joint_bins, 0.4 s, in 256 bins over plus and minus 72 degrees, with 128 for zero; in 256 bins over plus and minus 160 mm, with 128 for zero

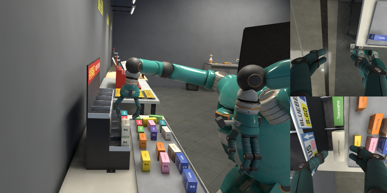R joints 117 38 -73 69 92 -93 -124, 603 -45 970, 9 0 -100, -100 -1 -9, 54, tips 0 -36 146, 12 35 146, -12 35 147. L joints 72 136 -51 128 -59 76 -72, 302 437 992, 0 0 -100, 1 -100 0, 62, tips 0 40 145, 12 -39 146, -12 -39 146. Torso joints 411. Base. Camera 638 997 1293, -11 -97 -21, -99 10 6

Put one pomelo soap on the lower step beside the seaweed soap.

128 134 129 153 131 128 148 126 128 128 128 128 128 128 128 128 128 128 128 128 128 128 128 128 125 128 128 128 128 128 128 128 128 128 128 128 128 128
